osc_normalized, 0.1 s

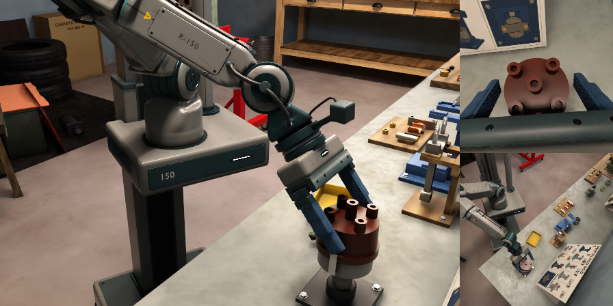R 672 16 132, 60 26 -76, 39 -92 -1, 99. Camera 1053 -388 490, -79 44 -42, 48 88 0

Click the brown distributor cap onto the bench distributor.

[0.000, 0.000, 0.000, 0.000, 0.000, 0.000, -1.00]
